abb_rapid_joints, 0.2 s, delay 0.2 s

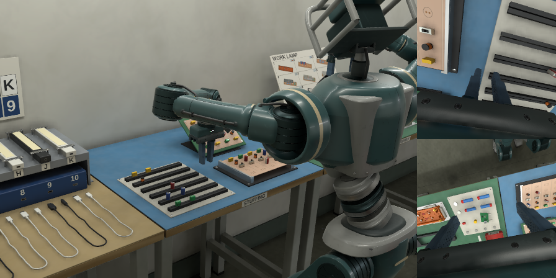R joints 129 76 -92 120 -63 115 -130, 311 -332 309, 0 0 -100, 0 100 0, 110. L joints 95 31 -106 95 -87 77 -116, 473 122 63, 0 0 -100, 0 100 0, 21. Torso joints 352. Base. Camera -688 1099 732, 71 -60 -37, -64 -77 3
T_ROB_R: MoveAbsJ [128.5,75.9,-92.1,119.6,-62.6,115.1,-130.3], vmax, fine, tool0;
T_ROB_R: g_MoveTo 110.0;
T_ROB_L: MoveAbsJ [94.6,31.2,-105.6,95.5,-87.2,76.7,-116.4], vmax, fine, tool0;
T_ROB_L: g_MoveTo 21.5;
Set_torso [352.1];
Set_base [0.0,0.0,0.0];

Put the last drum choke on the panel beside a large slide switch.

T_ROB_R: MoveAbsJ [128.9,75.5,-91.9,119.1,-62.2,115.6,-130.2], vmax, fine, tool0;
T_ROB_L: MoveAbsJ [95.9,40.5,-107.2,90.0,-85.6,76.9,-131.2], vmax, fine, tool0;
Set_torso [347.9];
Set_base [-0.1,0.1,0.0];
